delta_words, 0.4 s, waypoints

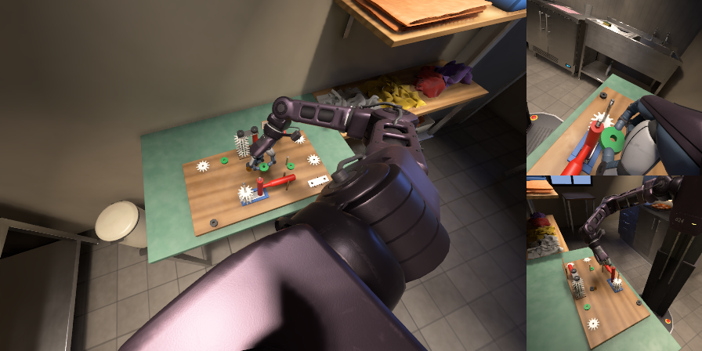R 0 548 323, 13 94 -31, -93 0 -37, 15, tips 14 19 91, 14 57 92, 5 38 54, -8 35 48, -18 35 44. Base. Head -39 62. Camera 711, 0 88 47, 100 0 0

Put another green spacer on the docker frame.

R left 58 up 6 near 47 ccw 28 close 15t500502499i501495498m500500500r500500500l500500500 B500500500
